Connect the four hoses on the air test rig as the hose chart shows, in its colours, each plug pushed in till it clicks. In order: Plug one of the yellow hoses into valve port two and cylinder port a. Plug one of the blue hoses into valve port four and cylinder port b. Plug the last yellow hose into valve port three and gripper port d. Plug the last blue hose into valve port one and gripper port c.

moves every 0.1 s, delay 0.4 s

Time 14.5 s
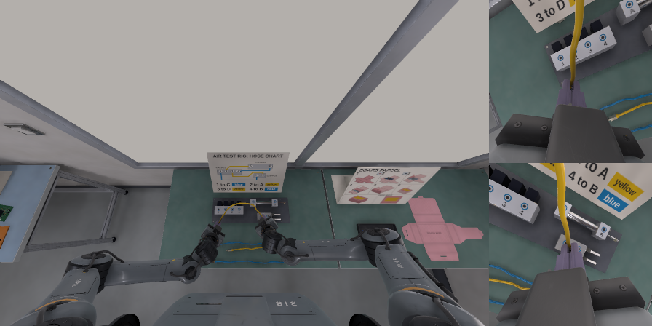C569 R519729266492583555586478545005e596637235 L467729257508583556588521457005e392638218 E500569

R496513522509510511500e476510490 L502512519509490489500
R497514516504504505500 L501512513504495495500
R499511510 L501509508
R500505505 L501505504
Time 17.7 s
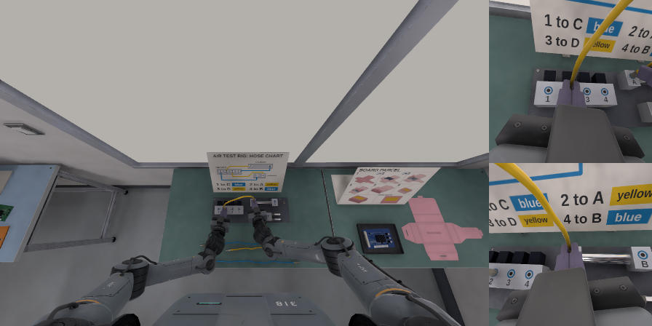C569 R512743285487561578599500517009e575647228 L471742274512561579599500486005e411647214 E500569

R502499495e502499502 L499499496
R503496486 L498497490
R505494477497498497500 L498496482497503503500
R506493468493493491500 L497495475492508509500
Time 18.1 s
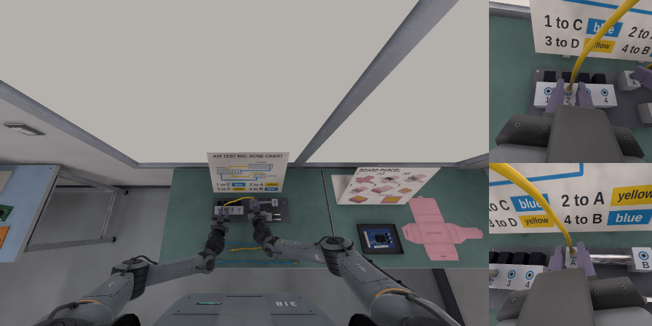C569 R512743285487561578599500517024e575647228 L471742274512560579599500486024e411647214 E500569

R510492465489488487500e529490507 L496493473488512514500e473489507
R514493462487486484500e531487510 L496493472486514516500
R519495462486485483500e529487508 L496495470486515516500
R521498461486485483500e526488505 L495497467486516517500
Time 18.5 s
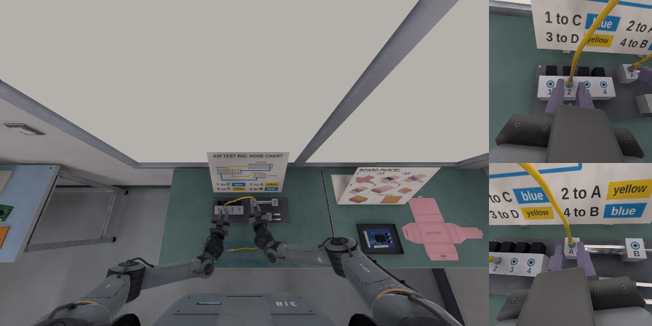C569 R514740273487568572597493525024e581646228 L470740265512568573597508477024e406645212 E500569

R524500463486486483500e523488503 L495498468486515517500
R526501465486486483500e521489501 L496499469485515517500
R527502465486485483500 L496501469485515517500
R528502465486485483500 L495502468486515517500
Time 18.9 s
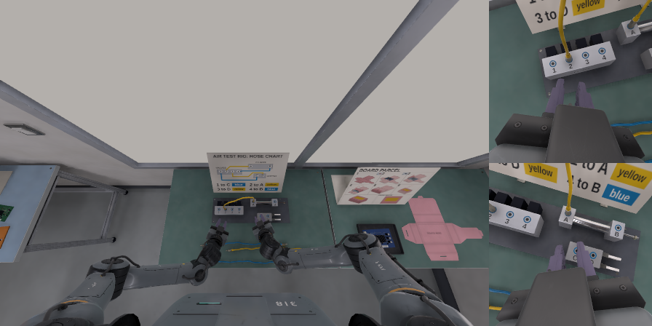C569 R521738258491582556586479546024e594640231 L468738253508582556587522455024e396641216 E500569

R528503465485486482500 L495503468486515517500
R528503466485486482500 L495504468485514517500
R528504466486485483500 L495505468485514517500
R529505466486486483500 L496506468486515517500
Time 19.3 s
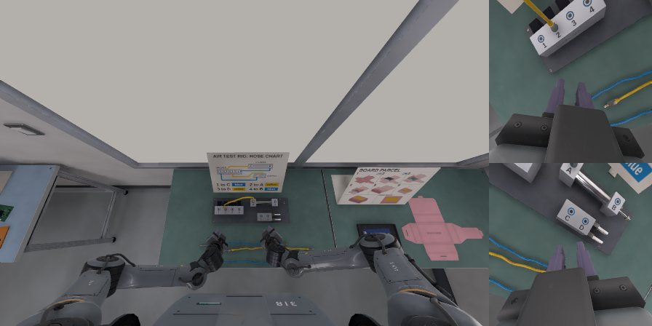C569 R533738242504593536567471568024e603636230 L465738239495593537566530431024e395640217 E500569

R529505465486486483500 L496507469486515517500
R529506466486486483500 L495508469485514517500
R528509467486486483500 L495511469485514517500
R526512467486486482500 L496515471485515517500
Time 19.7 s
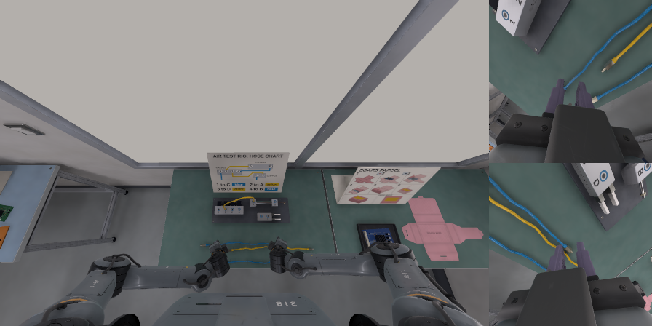C569 R545740227523596518542473587024e607636222 L463740225477595519540527413024e400642216 E500569

R523516470486486483500 L497518477486514516500
R517520476488488486500 L497520484488512514500
R511521483491491489500 L498519490491509510500
R507517490495495494500 L499514493495505506500
